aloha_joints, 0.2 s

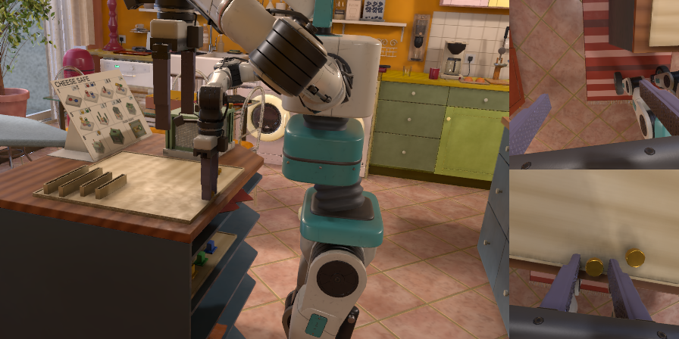R joints 80 10 -96 106 -102 86 102, 332 24 885, -1 0 -100, -8 -100 0, 40. L joints 154 77 -119 117 -62 114 -138, 310 369 1170, 0 0 -100, 0 -100 0, 128. Torso joints 402. Base. Camera 38 1182 1356, 14 -94 -32, -98 -16 5
[2.683, 1.341, -2.075, 2.038, -1.082, 1.981, -2.403, 1.00, 1.390, 0.171, -1.669, 1.858, -1.772, 1.499, 1.780, 0.31, 0.402, 0.000, 0.000, 0.000]

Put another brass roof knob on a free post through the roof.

[2.683, 1.340, -2.075, 2.038, -1.082, 1.981, -2.403, 1.00, 1.390, 0.171, -1.669, 1.858, -1.771, 1.499, 1.780, 0.12, 0.402, 0.000, 0.000, 0.000]
